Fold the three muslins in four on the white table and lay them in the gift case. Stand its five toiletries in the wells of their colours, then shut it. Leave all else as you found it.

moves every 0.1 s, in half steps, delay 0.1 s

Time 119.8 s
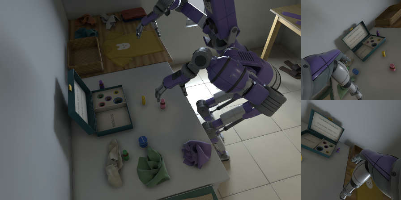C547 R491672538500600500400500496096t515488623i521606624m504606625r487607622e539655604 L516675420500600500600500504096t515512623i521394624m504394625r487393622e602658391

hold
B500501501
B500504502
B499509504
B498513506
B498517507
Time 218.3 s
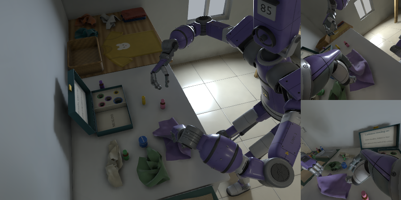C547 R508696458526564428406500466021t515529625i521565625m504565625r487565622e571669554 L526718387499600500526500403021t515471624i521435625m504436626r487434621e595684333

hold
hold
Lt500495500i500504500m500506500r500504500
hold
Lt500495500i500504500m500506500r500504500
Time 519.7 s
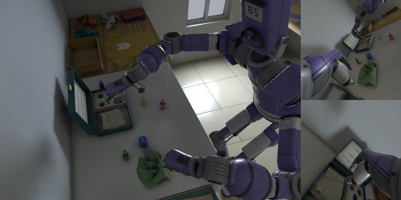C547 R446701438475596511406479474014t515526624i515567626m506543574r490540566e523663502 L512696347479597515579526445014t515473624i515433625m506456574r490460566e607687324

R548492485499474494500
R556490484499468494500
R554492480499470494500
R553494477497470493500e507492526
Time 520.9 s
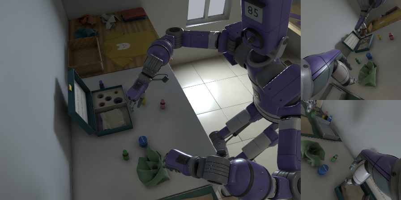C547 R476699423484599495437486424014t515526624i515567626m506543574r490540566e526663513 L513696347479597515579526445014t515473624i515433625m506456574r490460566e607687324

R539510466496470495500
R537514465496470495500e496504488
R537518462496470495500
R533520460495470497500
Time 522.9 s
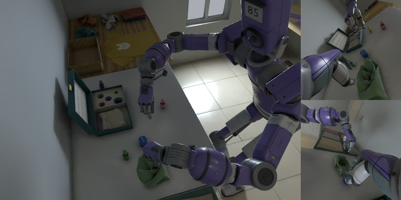C547 R492704419513596475473479406014t515526624i515567626m506543574r490540566e528671517 L492713364483599500565511425017t515475624i515431625m506456574r490460566e584691336

R492494528496504488500 L470540535492510502500
R491494525494504487500 L471540534493510503500
R492496523494502487500 L472540532494510501500
R493496522496502488500 L475540531493510500500
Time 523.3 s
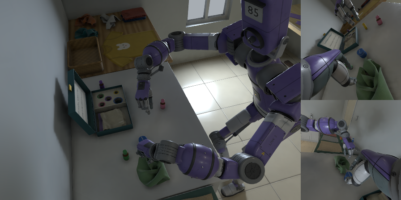C547 R491702425522593471468479408014t515526624i515567626m506543574r490540566e530672520 L486722372482598496559508419017t515475624i515431625m506456574r490460566e578693343

R494496520496504488500 L479540529493510500500
R494496517496504488500 L483540527494510501500
R494498513496504488500 L486538525493510503500
R496500507498502492500 L493524515
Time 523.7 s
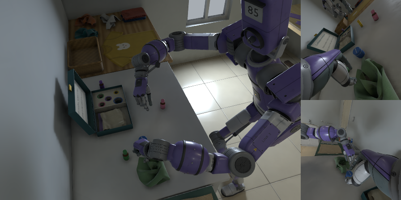C547 R490701429530590467463479409014t515526624i515567626m506543574r490540566e531673521 L481731378481598493552504415017t515475624i515431625m506456574r490460566e572694349

hold
L500500500
hold
L500502500500502500500
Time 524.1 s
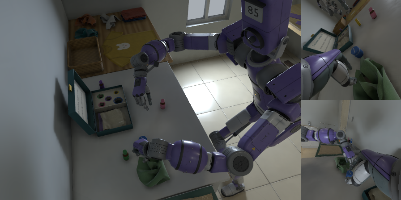C547 R489701429532589466462479410014t515526624i515567626m506543574r490540566e531673521 L481733379481598492551503414017t515475624i515431625m506456574r490460566e571695351

L500510500498504499500
L498518499495506497500
L497520501495506497500
L498518499495504497500
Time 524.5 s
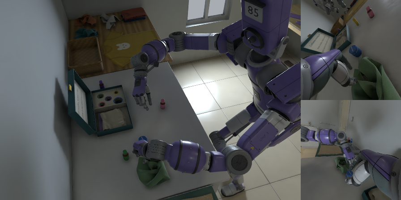C547 R489701429532589467462479410014t515526624i515567626m506543574r490540566e531673521 L480736379482598490548500412017t515475624i515431625m506456574r490460566e571695352

L500516500497504498500
L500514500
L500514500
L500512500
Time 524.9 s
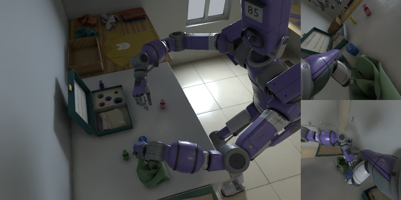C547 R489701429532589467462479410014t515526624i515567626m506543574r490540566e531673521 L480739379483598489546498411017t515475624i515431625m506456574r490460566e569695353

L500510500
L500508500
L500506500
R500500500 L500506500498500499500
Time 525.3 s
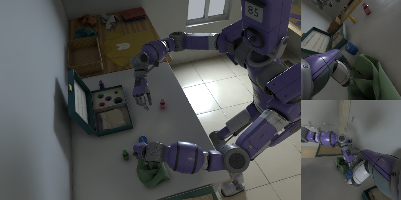C547 R489701429532589467462479410014t515526624i515567626m506543574r490540566e531673521 L480741379482598489546498411017t515475624i515432625m506456574r490460566e570696354

hold
L501506498i500499501
Lt500497500i500500501
Lt500495500i500503501
Lt500495500i500504500
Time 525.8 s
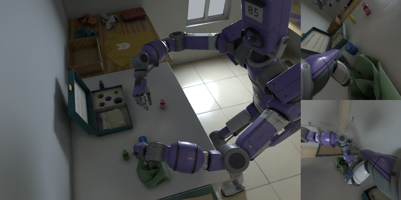C547 R490701429532589467462479410014t515526624i515567626m506543574r490540566e531673521 L480740379482598489546498411015t515474624i515432625m506456574r490460566e569695354

Lt500496500i500505500
Lt500496500i500506500
Lt500496500
Lt500496500i501507500
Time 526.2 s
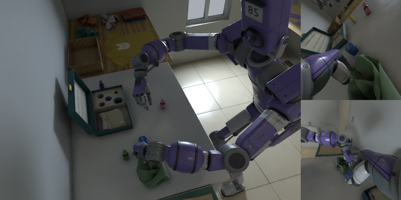C547 R490701429532589467462479410014t515526624i515567626m506543574r490540566e531673521 L480740379482598489546498411007t515468624i515436626m506456574r490460566e569695354

Lt500496500i501508499
Lt499496500i501509499
Lt499496500i501508499
Lt500496500i501506500
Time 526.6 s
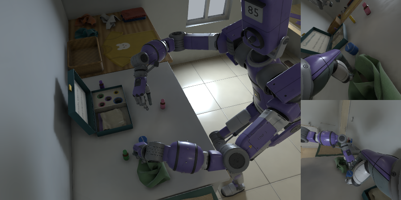C547 R489701429532589467462479410014t515526624i515567626m506543574r490540566e531673521 L480740379482598489546498411000t515463624i516443626m506456574r490460566e569695354

Lt500496500i501507499
Lt500495500i501507498
Lt500495500i501507498
Lt500494500
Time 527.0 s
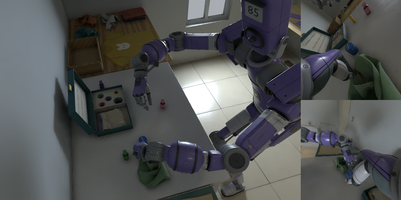C547 R489701429532589467462479410014t515526624i515567626m506543574r490540566e531673521 L480740379482598489546498411000t515460625i516448626m506456574r490460566e569695354

Lt500494499
Lt501495498
Lt501489496i502512496m500500497r500499498
Lt502485495i503515494r500500497
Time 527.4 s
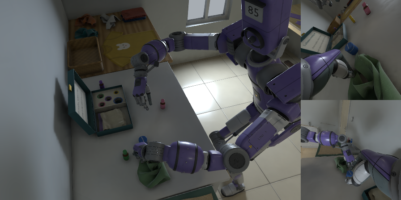C547 R490701429532589467462479410014t515526624i515567626m506543574r490540566e531673521 L480740379482598488546498411000t514458625i516447626m506456574r490460566e569695354

Lm500500497r500500497
Lm500500497r500500497
Lm500500497r500500497
Lm500500497r500500497
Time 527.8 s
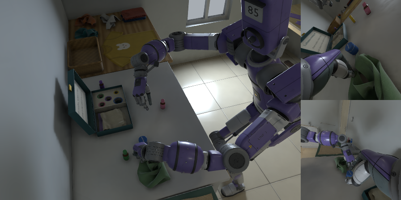C547 R489701429532589467462479410014t515526624i515567626m506543574r490540566e531673521 L480740379482598488546498411000t515457625i518448626m506456570r490460562e569695354

Lm500500497r500500497
Lm500500497r500499497
Lm500500497
Lm500500497r500499498
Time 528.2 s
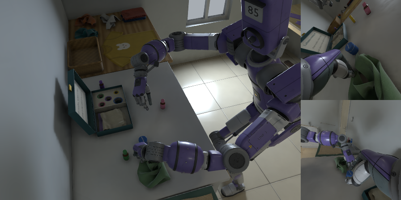C547 R489701429532589467462479410014t515526624i515567626m506543574r490540566e531673521 L480740379482598488546498411000t515457625i518448626m506456566r490459558e569695354

Lr500499499
Lm500499498r500499499
Lr500499499
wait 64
L503502499t502485495i501515494
L503494499t502484495i501516494
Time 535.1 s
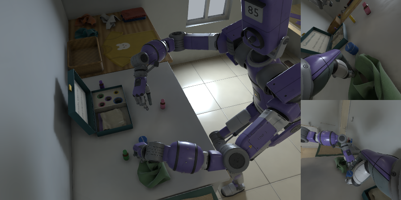C547 R489701429532589467462479410014t515526624i515567626m506543574r490540566e531673521 L480740379482598488546498411000t515457625i518448626m506455563r490457556e569695354

L503488499
L500484500t501485494i500517493
L501484498t501484494
L501484498
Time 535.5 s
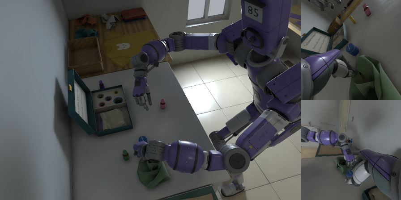C547 R489701429532589467462479410014t515526624i515567626m506543574r490540566e531673521 L480738379483598488546497411000t514457625i519449626m506455563r490457556e569695353

L501484498t502495498i500504499m500500501r500500501
L503484499t502499498i501502499m500501504r500501504
L503490499i501502499m500501507r500502506
Lm500501507r500502506
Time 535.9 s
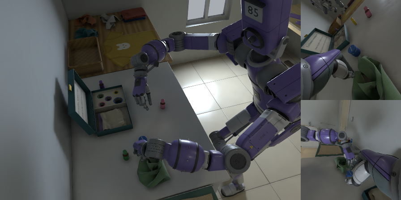C547 R489701429532589467462479410014t515526624i515567626m506543574r490540566e531673521 L481735379483598488546497411000t514459625i517449626m506455564r490458557e569694352

Lt501497499i500498500m500501505r500501504
Li500499500m500500503r500500503
Lm500500502r500500502
hold
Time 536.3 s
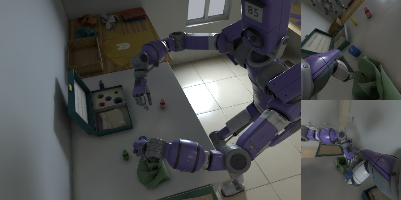C547 R489701429532589467462479410014t515526624i515567626m506543574r490540566e531673521 L481734379483598488546497411000t514462625i518451625m506456572r490459564e570694352

Lm500500501
Li499498501
Lt500496499
Li500499500
Lt501493498i501503499m500500499r500500499
Lt501494498i501502499m500500497r500500498
Lt501497499i500499500m500500499r500500499
Li500498500r500500501
Lm500500502
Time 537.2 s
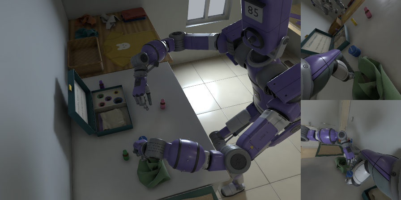C547 R489701429532589467462479410014t515526624i515567626m506543574r490540566e531673521 L481734379483598488546497411000t514461625i518450625m506456572r490460564e570694352

hold
hold
hold
hold
hold
hold
hold
hold
hold
hold
hold
hold
hold
hold
hold
hold
hold
hold
hold
hold
hold
hold
Li500497500
hold
hold
hold
hold
Lt500497499
hold
hold
Li500498500
hold
hold
hold
hold
hold
hold
hold
hold
hold
hold
hold
hold
hold
hold
hold
hold
hold
hold
Lt501496499
Li500499500
hold
hold
hold
Lt500497499
hold
hold
hold
hold
hold
hold
hold
hold
hold
Lm500500499
hold
hold
hold
hold
hold
hold
hold
hold
hold
hold
hold
hold
hold
Li500498500
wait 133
Li500497500
hold
hold
hold
hold
hold
hold
Li500498500
hold
hold
hold
hold
hold
hold
hold
hold
hold
hold
hold
hold
hold
hold
hold
hold
Lt501496499
hold
hold
Li499498500
hold
hold
Li500498500
Lt500497499
hold
R502504497499504502500t500501500i500498499 L500490496502498501500t501498499i500497501m500500501
R506516487498512511500t500505499i500494498m500500499r500500499 L505468484504498500500t501503500i500492502
R509526479495518518500t500501500i500499500m500501500r500500501 L511452476508496498500t501511500i499484502m500500502r500500501
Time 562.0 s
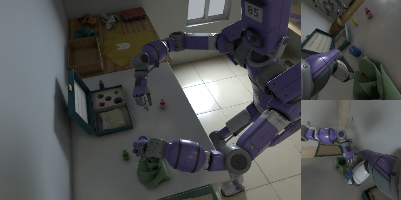C547 R490702428530589465461478411013t515527624i516566625m506543574r490540566e531673522 L481733378483598489546498411000t514461624i518449626m506456573r490460565e570694352

R512528474494520520500t500504499i500496499m500500499r500500499 L511452472510496499500t500513500i497481501
R512530470496522521500t501509498i501491498m500500497r500500497e511500519 L510462473510496499500r500500501
R512534467498524522500t501512497i501488497 L514470471508496498500t500504500i498493499
R513534461496524521500t500495501i499505501m500500502r500500502 L518476469508496498500i500500498
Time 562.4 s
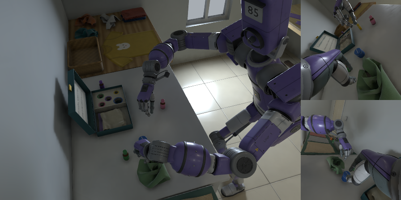C547 R491709422509591460451469419001t516535623i516558623m506543571r490540564e534675526 L484723372483599495549504413015t514473624i515431627m506456574r490460566e572691347

R514536457496524521500m500500502e504542486 L519482467508496498500t501500500
R512536455498524522500t499491502i499509502m500500502e511576472 L522486466508496498500t501499500i500502499e522494474
R507538452498526522500m500500501e519594460 L522486469508496498500i499500500
R503536454496528524500 L520488473510496499500t500499500
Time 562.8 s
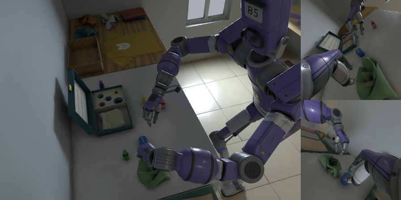C547 R493716413487590458443459429011t515528624i515565625m506543573r490540566e535683523 L488719365484599501552509415014t515473624i516433626m506456574r490460566e576690342

R501538458496528524500 L517492478510496499500
R499536464496526521500 L514496483508496498500
R496536469497520515500 L510498488
R494534472501512510500 L506500494
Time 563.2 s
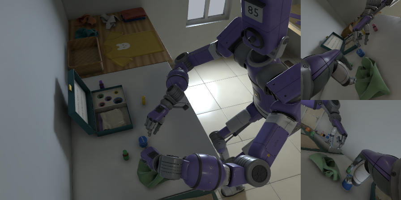C547 R493724404466585459438447442012t515528624i515566625m506543574r490540566e541703512 L492717361485599507555514417013t515473624i515432626m506456574r490460566e580690339

R490534475502508508500 L504500498
R490534475500508507500 L506500499
R488530478501508506500 L504500498
R488526482500506504500 L503500499
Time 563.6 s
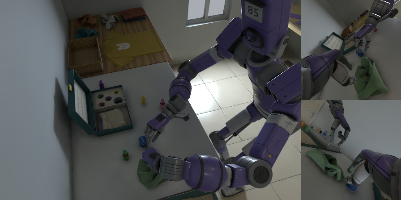C547 R491731398459583462438444445012t515528624i515566625m506543574r490540566e545711503 L493717360485599507555514417013t515473624i515432626m506456574r490460566e581691338

R492514490500504504500 L501500498
hold
L500500500
hold
R500504500
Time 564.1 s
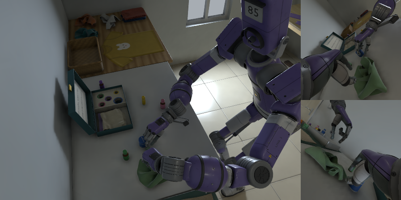C547 R489734396456582463438443447012t515528624i515566625m506543574r490540566e547714499 L493717360485599507555514417013t515473624i515432626m506456574r490460566e582691338

R500514500e499500502
R500520500
R498518499
R499514497
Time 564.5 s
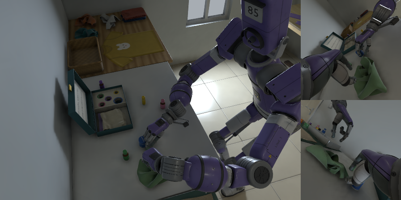C547 R489736396456582463438442447012t515528624i515566625m506543574r490540566e548714500 L493718360485599507555514417013t515473624i515432626m506456574r490460566e582691338

R496506495
R493502493
R488500492
R488500492
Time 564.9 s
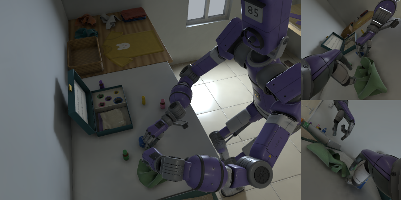C547 R488738395456582463438443447012t515528624i515566625m506543574r490540566e548715498 L493717360485599507554514417013t515473624i515432626m506456574r490460566e582691338

Lt500499500
hold
hold
R499500497t500503500i500498500
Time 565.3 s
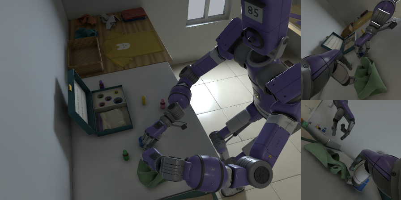C547 R487738394456582463438443447012t515528624i515566625m506543574r490540566e547714497 L493717360485599507555514417013t515472624i515432626m506456574r490460566e582691338

R499502494t500504500i500497500
R498500496t500504500i500496500
R498500499t500504500i500496500
Rt500503500i500496500
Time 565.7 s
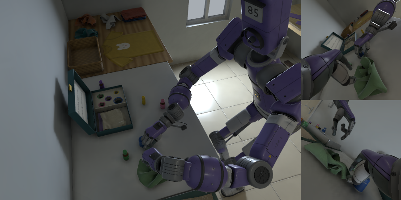C547 R487738393456582463438443447006t515532624i516562625m506543574r490540566e547714496 L493717360485599507555514417013t515472624i515432626m506456574r490460566e582691338

Rt500503500i500496500
Rt500503500i500496500
Rt500503500i501496500
Rt500504500i501496500
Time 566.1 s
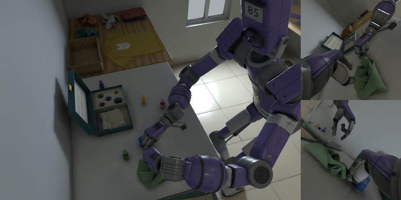C547 R487738393456582463438443447000t515536624i516557625m506543574r490540566e547714496 L493717360485599507555514417013t515472624i515432626m506456574r490460566e582691338

Rt500504500i501496500
Rt500504500i500496500
Rt500504500i500496500
Rt500505500i501495499
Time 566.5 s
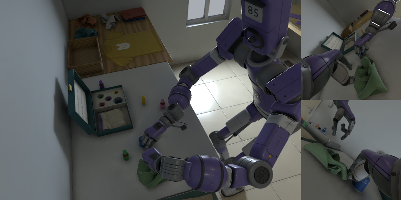C547 R487738393456582463438443447000t515539625i516554626m506543574r490540566e547714496 L493717360485599507555514417013t515472624i515432626m506456574r490460566e582691338

Rt500506499i501494498
Rt500507499i501493498
Rt501506498r500500499
Rt501511496i502487496m500500497r500500497
Rt502516494i503483494
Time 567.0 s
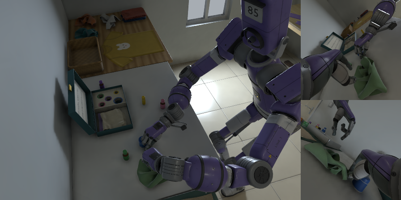C547 R487738393456582463438443447000t515540626i516554626m506543574r490540566e547714496 L493717360485599507555514417013t515472624i515432626m506456574r490460566e582691338

Rm500500497r500500497
Rt501517494m500500497r500500497
Rm500500497r500500497
Rm500500497r500500497
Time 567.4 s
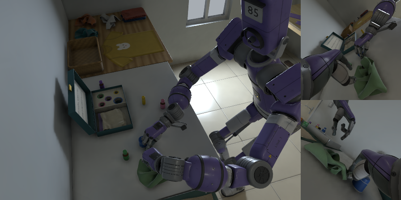C547 R487738393456582463438443447000t516539625i519552626m506543570r490540562e547714496 L493717360485599507555514417013t515472624i515432626m506456574r490460566e582691338

Rm500500497r500500497
Rm500500497
R500496500m500500497r500501498
R501488498m500500497
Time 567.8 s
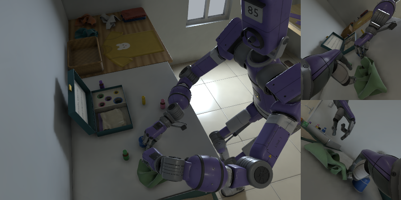C547 R487738393456582463438443447000t516539625i519552626m506544566r490540558e547714496 L493717360485599507555514417013t515472624i515432626m506456574r490460566e582691338

R501484498m500501498r500501499
R501482498r500501499
R501482498m500501499
R504482498r499501499
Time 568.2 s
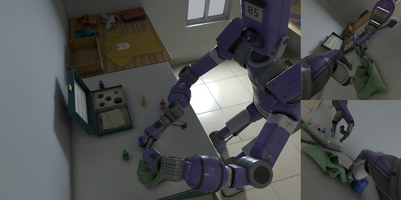C547 R487735393456582463438443447000t516539625i519552626m506544563r490542557e546713496 L493717360485599507555514417013t515472624i515432626m506456574r490460566e582691338

R504482498
R502482497
R503482495
R503482495
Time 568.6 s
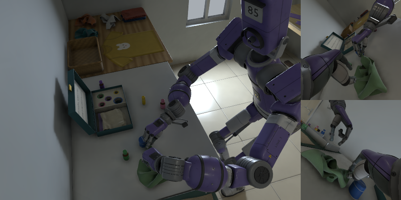C547 R488731392456582463438443447000t515539625i519552626m506545563r489543556e545712496 L493717360485599507555514417013t515472624i515432626m506456574r490460566e582691338

R502486497
R501492498
hold
Ri500486494
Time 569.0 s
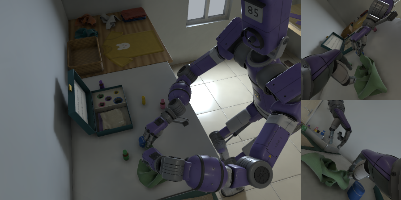C547 R488728392456582463438443447000t513540625i519551626m506545563r489543556e544712495 L493717360485599507555514417013t515472624i515432626m506456574r490460566e582691338

hold
Rt504516495
hold
hold
R503494495501498498500i500484493 L509492482504496498500
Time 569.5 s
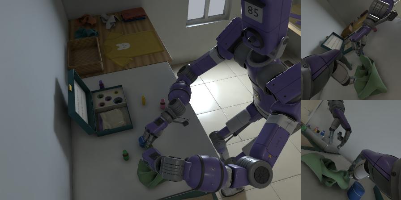C547 R488728392456582463438443447000t512542625i519552626m506545563r489543556e544712495 L493717360485599507555514417013t515472624i515432626m506456574r490460566e582691338

R507484490t505516494 L520484465507492493500
R509476487501496498500t504515494e484484495 L523480460508490491500
R509474487i494493497e481482493 L522480462510490492500
R506474487502498497500 L522480466510490492500
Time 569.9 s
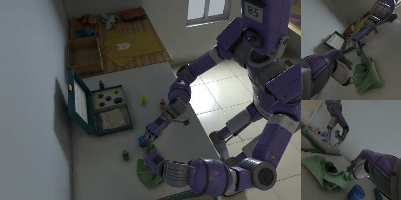C547 R489725390458582463438443445000t511550622i524543623m506545562r489543556e542710494 L497715354489599511559515421013t515472624i515432626m506456574r490460566e584689335

R507470485502496497500i497492496 L522480469510490492500
R508466484501496498500t510508499i501489495 L524478470509490494500
R508464484501496498500i501491496 L525478473508490491500
R507460481502496497500 L525478476509490489500
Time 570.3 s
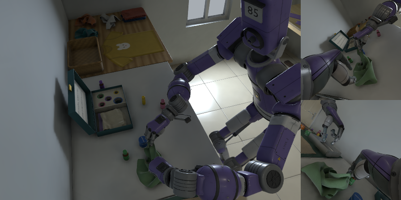C547 R491719387460584463439445443000t507550621i520542623m506545562r489543556e539706492 L502710347493598517566518427013t515472624i515432626m506456574r490460566e588688331

R509456479504496498500t510510497 L525476476512490489500
R508448477504494498500 L527476477515490488500
R508444477502494497500 L530474479515490488500
R507442478502496497500e477462476 L528474482515488488500
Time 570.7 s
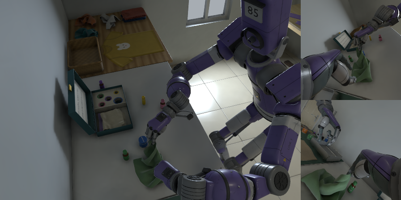C547 R493709382463585463440448440000t506549622i518541622m506546563r489543556e534701487 L508705343499597526573518434013t515472624i515432626m506456574r490460566e591686329

R509440479501496498500e477460476 L526478486513488487500
R507442485501496498500 L518482490513490487500
R507440490501496498500 L513484494513492487500
R504440493 L508484498513492487500
